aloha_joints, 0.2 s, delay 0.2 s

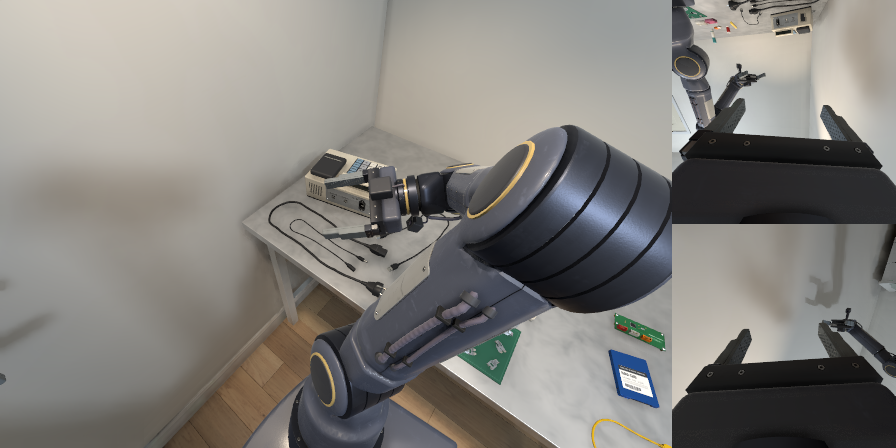R joints 31 -20 -52 121 49 89 39, 226 -390 334, 85 46 -26, -51 84 -20, 98. L joints 5 31 2 90 60 88 51, 464 55 347, -18 -98 -11, 97 -19 16, 110. Torso joints 510. Camera 13 -67 722, 35 -56 -75, -85 -53 0
[0.089, 0.546, 0.033, 1.563, 1.039, 1.539, 0.892, 1.00, 0.537, -0.352, -0.901, 2.118, 0.857, 1.561, 0.688, 0.89, 0.510]

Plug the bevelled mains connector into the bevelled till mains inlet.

[0.089, 0.546, 0.033, 1.563, 1.039, 1.539, 0.892, 1.00, 0.611, -0.232, -0.862, 2.065, 0.748, 1.353, 0.783, 0.59, 0.510]
